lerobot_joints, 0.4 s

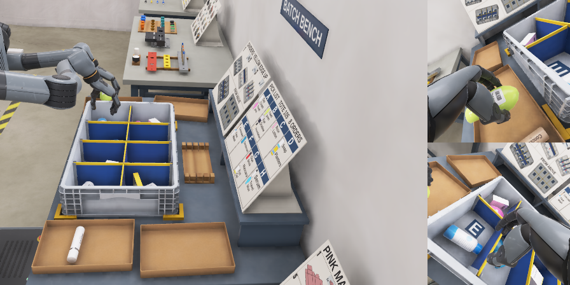R joints 83 16 -85 103 53 -84 100, 448 181 158, -17 -2 -99, 98 12 -17, 55, tips 17 11 124, 27 82 125, 6 82 125, -16 83 121. L joints -25 43 16 125 50 -63 14, 432 428 96, 2 -18 -98, -100 -9 0, 50, tips 17 -12 124, 26 -79 125, 6 -79 125, -15 -79 121. Torso joints 646. Base. Camera 664 -1372 972, 14 84 -52, 99 -10 9
{"right_j1.pos": 82.7, "right_j2.pos": 16.3, "right_j3.pos": -84.8, "right_j4.pos": 103.0, "right_j5.pos": 52.9, "right_j6.pos": -83.9, "right_j7.pos": 100.1, "right_grip.pos": 57, "right_thumb_x.pos": 16.9, "right_thumb_y.pos": 10.9, "right_thumb_z.pos": 123.6, "right_index_x.pos": 26.8, "right_index_y.pos": 82.1, "right_index_z.pos": 125.2, "right_middle_x.pos": 5.6, "right_middle_y.pos": 82.5, "right_middle_z.pos": 124.7, "right_ring_x.pos": -15.8, "right_ring_y.pos": 82.5, "right_ring_z.pos": 120.8, "left_j1.pos": -25.3, "left_j2.pos": 43.3, "left_j3.pos": 16.4, "left_j4.pos": 124.8, "left_j5.pos": 50.1, "left_j6.pos": -63.2, "left_j7.pos": 14.5, "left_grip.pos": 52, "left_thumb_x.pos": 16.6, "left_thumb_y.pos": -12.3, "left_thumb_z.pos": 123.6, "left_index_x.pos": 26.4, "left_index_y.pos": -78.7, "left_index_z.pos": 124.7, "left_middle_x.pos": 5.6, "left_middle_y.pos": -79.4, "left_middle_z.pos": 124.8, "left_ring_x.pos": -15.4, "left_ring_y.pos": -78.6, "left_ring_z.pos": 121.1, "t1.pos": 646.0, "forward.pos": 0.0, "left.pos": 0.0, "turn_left.pos": 0.0}

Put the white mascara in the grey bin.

{"right_j1.pos": 77.9, "right_j2.pos": 38.2, "right_j3.pos": -85.8, "right_j4.pos": 119.4, "right_j5.pos": 49.3, "right_j6.pos": -81.4, "right_j7.pos": 96.3, "right_grip.pos": 57, "right_thumb_x.pos": 16.9, "right_thumb_y.pos": 10.8, "right_thumb_z.pos": 123.6, "right_index_x.pos": 26.8, "right_index_y.pos": 82.8, "right_index_z.pos": 125.1, "right_middle_x.pos": 5.6, "right_middle_y.pos": 82.8, "right_middle_z.pos": 124.8, "right_ring_x.pos": -16.1, "right_ring_y.pos": 82.2, "right_ring_z.pos": 120.8, "left_j1.pos": -18.3, "left_j2.pos": 46.2, "left_j3.pos": 13.0, "left_j4.pos": 132.0, "left_j5.pos": 44.9, "left_j6.pos": -71.9, "left_j7.pos": 28.7, "left_grip.pos": 37, "left_thumb_x.pos": 17.6, "left_thumb_y.pos": -22.1, "left_thumb_z.pos": 122.5, "left_index_x.pos": 26.4, "left_index_y.pos": -72.1, "left_index_z.pos": 123.7, "left_middle_x.pos": 5.6, "left_middle_y.pos": -74.7, "left_middle_z.pos": 123.9, "left_ring_x.pos": -15.3, "left_ring_y.pos": -76.7, "left_ring_z.pos": 120.8, "t1.pos": 645.9, "forward.pos": -0.1, "left.pos": 0.0, "turn_left.pos": 0.0}
